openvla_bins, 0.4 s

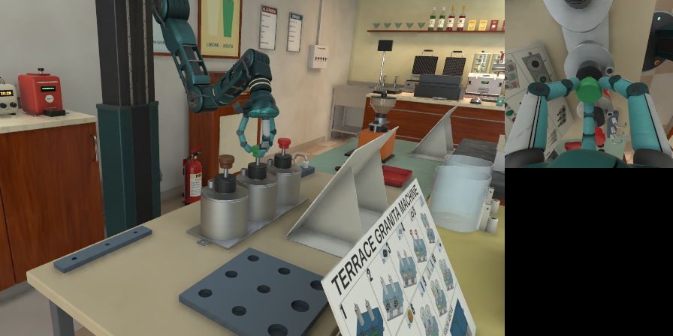R 18 -54 1011, -5 96 29, -30 -29 91, 35, tips 0 -25 152, 22 13 151, -23 13 152. Base. Camera 1246, 5 -95 -29

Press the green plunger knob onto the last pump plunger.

128 125 127 128 128 128 63 128 110 136 151 141 141 104 141 141 128 128 128
